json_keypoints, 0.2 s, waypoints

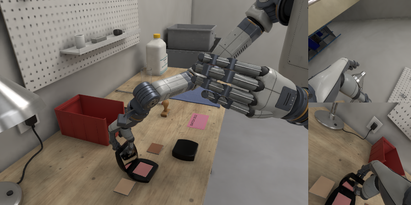R 557 -223 70, -6 7 -100, 64 -76 -10, 24, tips 15 26 124, 24 65 126, 6 67 125, -10 40 66, -21 39 60. L 453 54 411, 58 -80 13, -70 -58 -42, 96, tips 15 12 123, 21 -106 124, 4 -106 125, -13 -107 122, -28 -104 102. Camera 679 344 528, -34 -82 -45, -92 39 -2
{"right": {"points": [564.5, -231.8, 189.0, 542.5, -206.4, 71.7, 571.0, -240.1, 67.4], "thumb": [15.3, 26.4, 124.1], "index": [23.7, 64.7, 125.6], "middle": [6.2, 66.8, 124.9], "ring": [-9.6, 40.2, 65.9], "little": [-21.1, 38.7, 60.0]}, "left": {"points": [383.2, 150.3, 394.9, 412.2, 20.5, 386.4, 493.4, 87.3, 435.4], "thumb": [15.0, 12.0, 123.1], "index": [21.1, -105.6, 124.2], "middle": [4.0, -106.2, 125.3], "ring": [-12.6, -106.9, 121.5], "little": [-28.1, -104.4, 102.2]}}

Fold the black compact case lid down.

{"right": {"points": [564.6, -231.8, 189.2, 544.8, -209.1, 71.5, 568.8, -237.5, 67.9], "thumb": [15.3, 28.9, 125.0], "index": [23.7, 58.7, 125.6], "middle": [6.2, 62.8, 125.9], "ring": [-9.7, 40.2, 65.7], "little": [-20.8, 38.7, 60.1]}, "left": {"points": [383.2, 150.2, 394.9, 412.3, 20.4, 386.3, 493.5, 87.2, 435.4]}}
